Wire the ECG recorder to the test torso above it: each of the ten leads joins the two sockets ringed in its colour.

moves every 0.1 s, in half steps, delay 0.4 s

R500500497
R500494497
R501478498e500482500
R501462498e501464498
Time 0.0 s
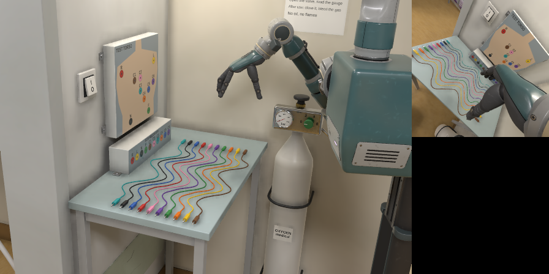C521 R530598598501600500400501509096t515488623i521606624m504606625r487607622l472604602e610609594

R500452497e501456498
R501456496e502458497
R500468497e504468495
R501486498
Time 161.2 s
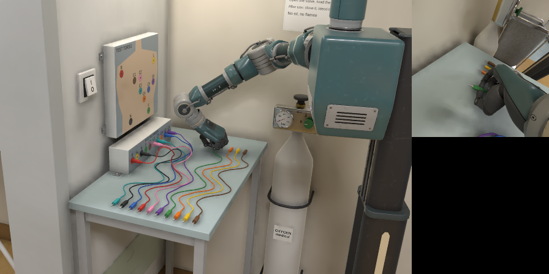C521 R518663651507594534598500480000t518535606i519555608m506545562r490542556l478541551e554573629

R469472466496464510500
R468476464498464510500
R468482464498466510500
R466486463497466511500
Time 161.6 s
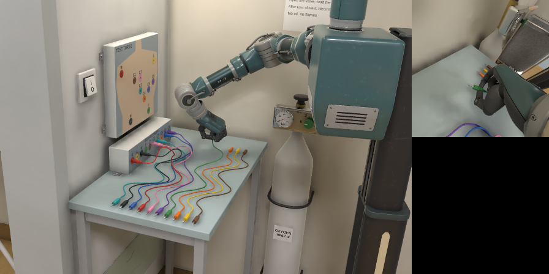C521 R514654647496594533600505499000t518535606i519555608m506545562r490543556l478541551e559568632

R465488461496466510500
R464490460496464510500
R461494460497464511500
R462496461497464511500
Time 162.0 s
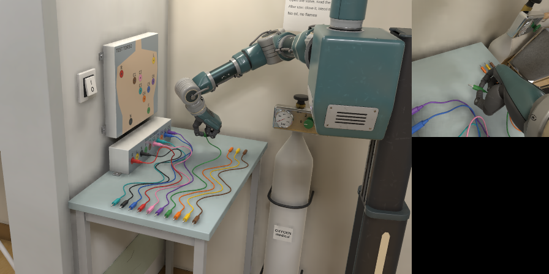C521 R506650640481594528596512524000t518535606i519555608m506545562r490543556l478541551e560566632

R462498461498466510500
R461502460498466510500
R458504460496464510500
R457508461496464510500
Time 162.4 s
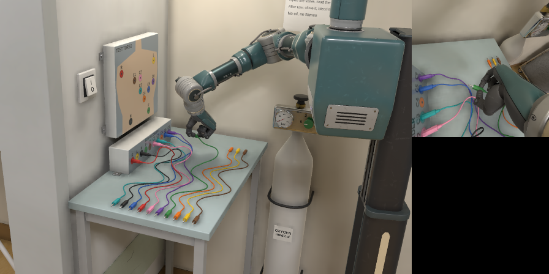C521 R498648632469593519586520547000t518535606i519555608m506545562r490543556l478541551e560566632

R455510463497466511500
R455516463497466511500
R455520466497468508500e479506493
R459524473499474507500
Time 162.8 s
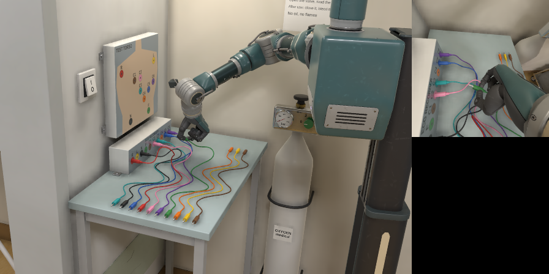C521 R489649624459591507570526566000t518535606i519555608m506545562r490543556l478541551e558567632

R463524483499480507500
R472526488499488504500
R480520497500494503500t502515491i503485490
R487514498499498501500
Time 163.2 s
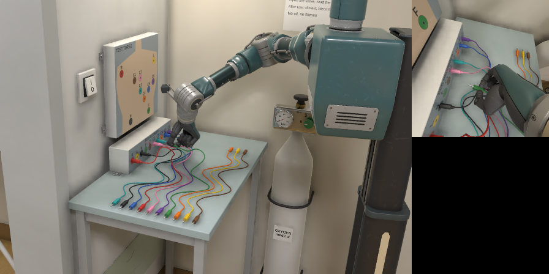C521 R479652616453588495551532580000t518535606i519555608m506545562r490543556l478541551e554568630

R496506499
R499502499
hold
hold
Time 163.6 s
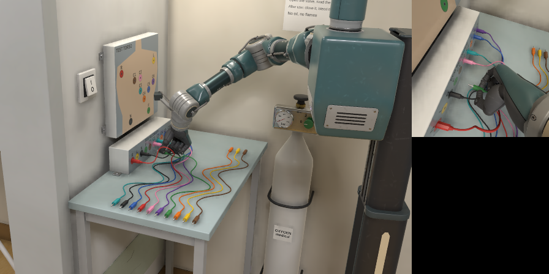C521 R472657614451587489541534585000t518535606i519555608m506545562r490543556l478541551e550571628

hold
R491498503500494494500
R483496508499488490500
R477492511497486489500
R480492511497488489500
